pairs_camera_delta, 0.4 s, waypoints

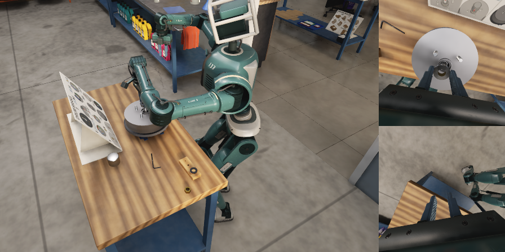R -159 -442 1608, 0 75 66, 96 18 -20, 26. L -223 -118 1286, 0 75 66, -50 -57 65, 38. Base. Camera 947, 1 -75 -67

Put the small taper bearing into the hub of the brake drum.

R: position x=+0 y=+0 z=+0 | L: position x=+0 y=-6 z=+12 rotation rx=+0.3 ry=-0.1 rz=+0.1 grip=-38 | base forward=+0 left=+0 turn_left=+0.0
